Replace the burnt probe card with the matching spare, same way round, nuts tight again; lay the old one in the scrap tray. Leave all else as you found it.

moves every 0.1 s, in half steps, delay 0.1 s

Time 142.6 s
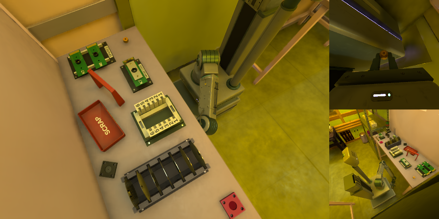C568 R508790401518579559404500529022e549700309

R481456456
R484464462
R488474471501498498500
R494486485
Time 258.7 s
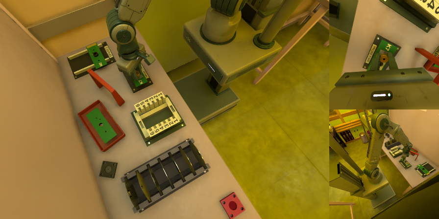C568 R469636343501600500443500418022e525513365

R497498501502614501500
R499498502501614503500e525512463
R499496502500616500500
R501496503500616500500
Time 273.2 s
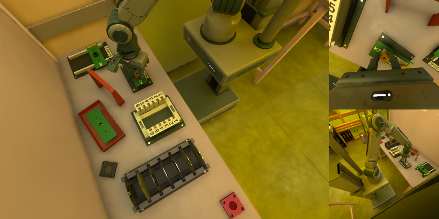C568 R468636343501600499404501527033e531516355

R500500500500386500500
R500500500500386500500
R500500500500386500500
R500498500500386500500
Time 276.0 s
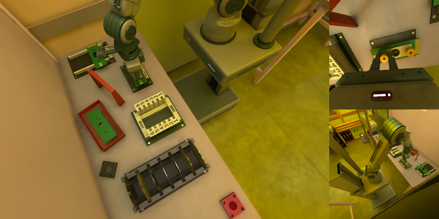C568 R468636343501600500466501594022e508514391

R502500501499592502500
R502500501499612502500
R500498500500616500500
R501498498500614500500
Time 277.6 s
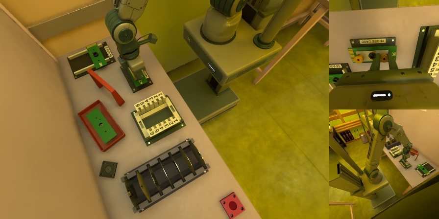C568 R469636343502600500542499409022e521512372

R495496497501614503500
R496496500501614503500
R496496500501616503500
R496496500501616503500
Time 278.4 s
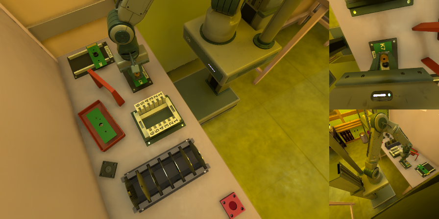C568 R469636342501600499406501467022e528514361

R501496503502616501500
R501496503502616501500
R503496504502606501500
R503496504500568500500
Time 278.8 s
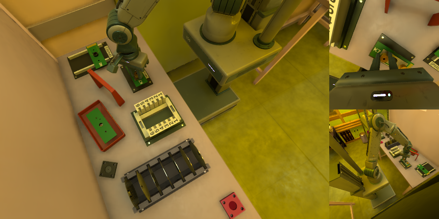C568 R468636342501600499412501548022e533518353

R504496502501528498500
hold
hold
R504496502501452498511
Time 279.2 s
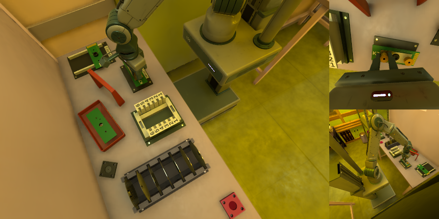C568 R468636342500600499431501572022e534519350

R503496504500406500500
R501496503500384500500
R500500500502384501500
R498500499502384501500
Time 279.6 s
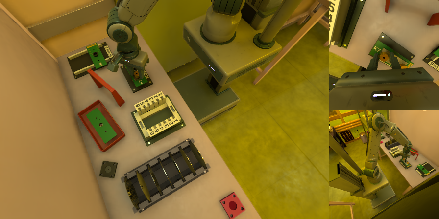C568 R469636343501600499404501527033e532516355

R500500500501386498500
R499500502501386498500
R500500500500384500500
R500500500500384500500
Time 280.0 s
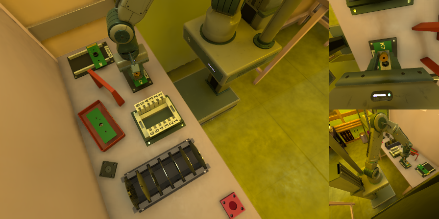C568 R468636343501600500415501447033e527514362

R500500500500386500500
R500500500501386498500
R500498500501386498500
R499498502500386500500
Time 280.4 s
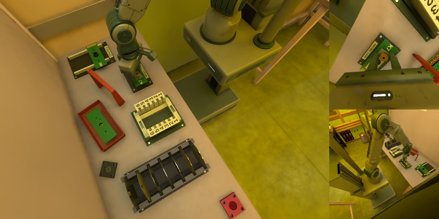C568 R469636343501600500483500401033e524513368

R499500502500386500500
R500502500501384498500
R500500500501384498500
R500500500500386500500
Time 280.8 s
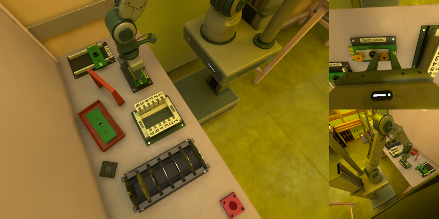C568 R468636343501600500561499421033e520512374

R500500500500386500500
R500500500500386500500
R500500500500386500500
R499500502502384501500
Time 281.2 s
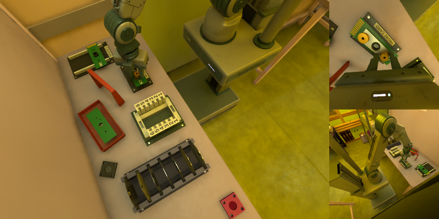C568 R468636343501600500600499492033e517512379

R500500500502384501500
R500500500501386498500e486504517
R499500502501386498500
R500502500501386498500
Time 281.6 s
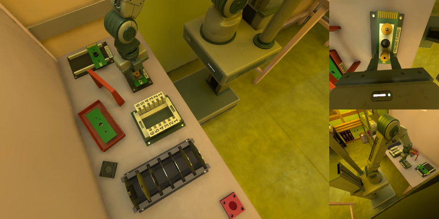C568 R469636343501600500572500569033e513512384

R500502500500392500467
R500500500500428500500
R498498499500468500500
R500498500500494500500
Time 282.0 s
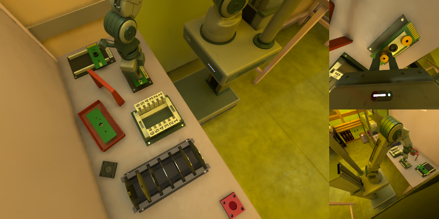C568 R469636343501600500510500600023e510513388

R500498500500512500500
R500498500500548500500
R500498500499584502500
R500498500499602502500
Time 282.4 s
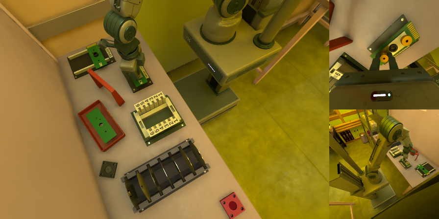C568 R469636343501600500520500598023e511513387

R500498500499604502500
R499498497499604502500
R499498497499604502500
R499498497499604502500
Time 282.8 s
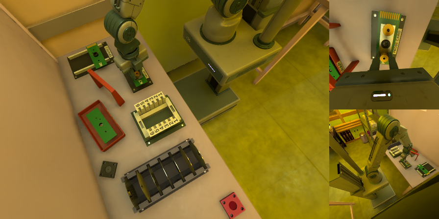C568 R469636343501600500581499558023e514512383

R499498497497604501500
R499498497497604501500
R497498496499604502500
R496496498499604502500
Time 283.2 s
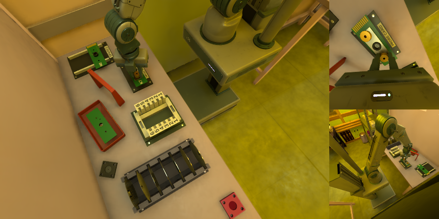C568 R469636343501600500599499486023e517512378

R496496498499604502500
R498496499499604502500
R498496499499606502500
R498496499499608502500e520502472
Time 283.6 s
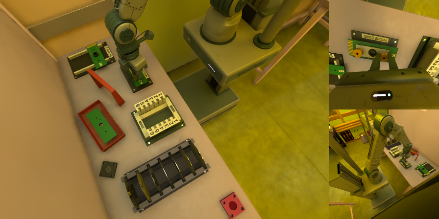C568 R469636343501600500564499423022e520512374

R498496499500608500500
R500498500500608500500
R503498499500608500500
R503498499500608500500
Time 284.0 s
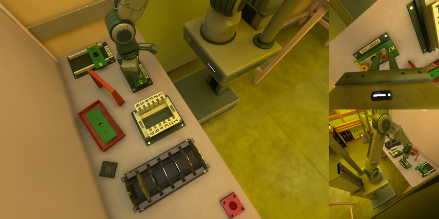C568 R468636343501600500493500400024e523513368

R501498498500606500500
R500500500500608500500
R500500500500608500500
R501500498500606500500
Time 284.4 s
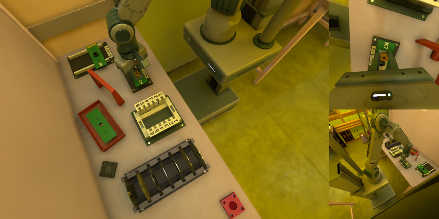C568 R468636343501600500426501433024e527514363

R500500500500598500500
R499500502500564500500
R500500500500526500500
R500500500
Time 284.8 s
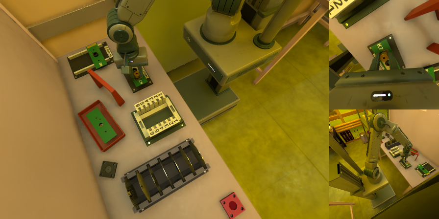C568 R469636343501600500400501490024e529515359

hold
R500500500500508500500
R500500500500534500500
R500500500500562500500
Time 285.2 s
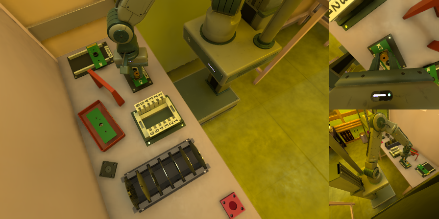C568 R469636343501600500400501494024e530515358

R500500500500578500500
R502500501500580500500e520514468
R502500501500580500500
R502500501500578500500
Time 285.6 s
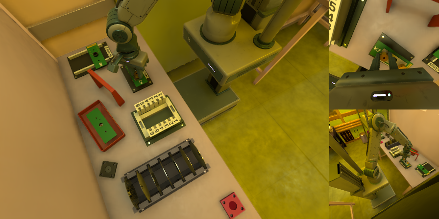C568 R468636343501600499409501541023e532517354

R500502500500552500500
hold
hold
hold
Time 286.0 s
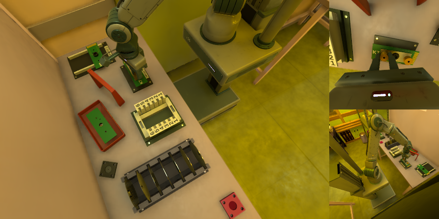C568 R468636343500600499430501572023e535519350

R500502500500500500522
hold
hold
hold
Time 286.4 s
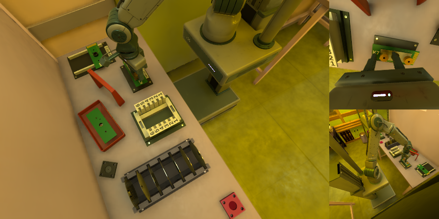C568 R468636343500600499431501572045e535519350

R502488501
R502468501
R504452502498494504500
R507444504497482510500
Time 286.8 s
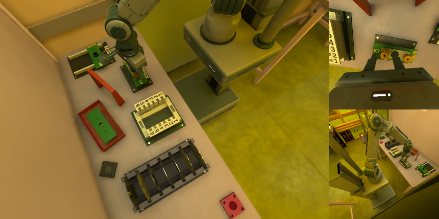C568 R469632343500600499430501572045e536518351

R511446506494472515500
R512454507493468517500
R511464508494468519500
R512468507496466520500
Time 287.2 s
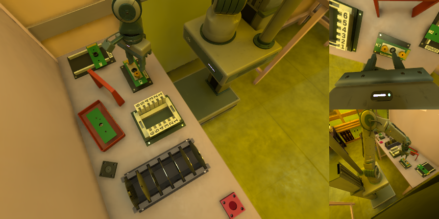C568 R471621344490599494418495557045e544509363

R512470507497468519500
R511474506498474517500
R507482504498482512500
hold
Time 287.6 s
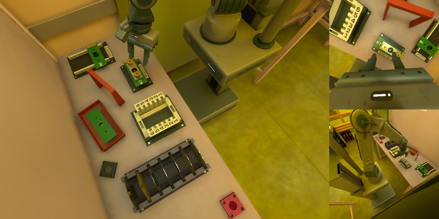C568 R473615345478597488409484539045e549503378

R500498500
hold
hold
hold
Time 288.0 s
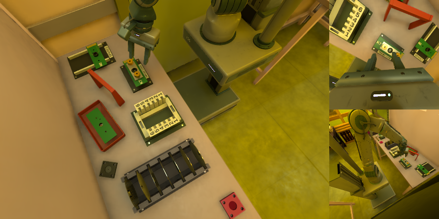C568 R473614345477597487409483537045e550502381

hold
hold
hold
hold
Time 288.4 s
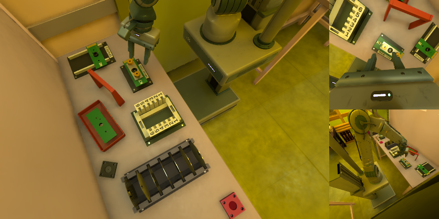C568 R473614345478597487409484537045e550502381

hold
hold
hold
hold
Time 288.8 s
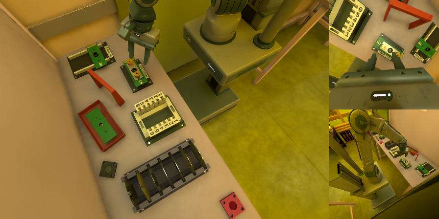C568 R473614345478597487409484537045e550502381

done
